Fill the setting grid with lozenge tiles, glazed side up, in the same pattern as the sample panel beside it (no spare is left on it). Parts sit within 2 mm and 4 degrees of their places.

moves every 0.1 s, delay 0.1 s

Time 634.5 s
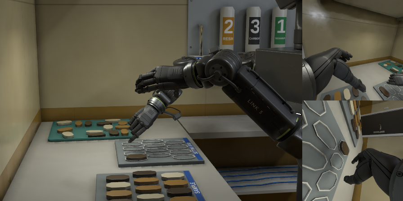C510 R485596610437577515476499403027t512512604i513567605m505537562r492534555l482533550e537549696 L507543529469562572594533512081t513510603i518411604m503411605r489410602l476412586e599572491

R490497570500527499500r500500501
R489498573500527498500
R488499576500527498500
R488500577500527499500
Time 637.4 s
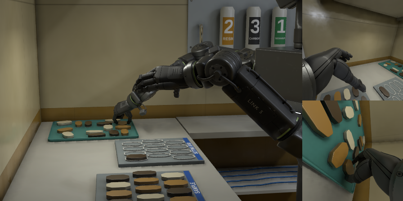C510 R469607706499582558400500498022t512515605i513563605m505537562r492534556l482533550e555537709 L507543529469562572594533512081t513510603i518411604m503411605r489410602l476412586e600572491

R502479498500498500500
R504474490500493501500t501510498i501490498m500500497l501500498
R506475479500487501500m500500497r500500498l501500498e513495505
R509480467500480500500r500500498
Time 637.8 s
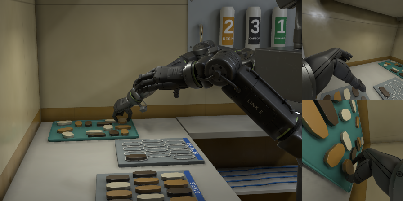C510 R469602704497582557400500494020t513517604i513562605m505537559r492533553l482533548e558535710 L507543529469562572594533512081t513510603i518411604m503411605r489410602l476412586e600572491

R510485458500475500500m500500497r500500498l500500498
R512489450500472500500
R513491444500471500500m500500497r500500498l500500498
R514493437500471500500
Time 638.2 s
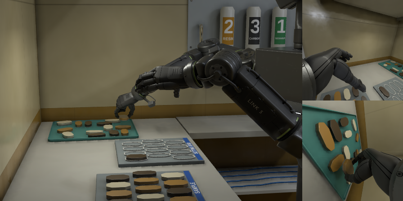C510 R472597691482582555405500469020t513517604i513562605m505537556r492533551l482533546e562533711 L507543529469562572594533512081t513510603i518411604m503411605r489410602l476412586e599572491

R515494433500470500500
R516496429500470500500m500501498r500501498l500501498
R516498426500470500500
R516499424499470500500
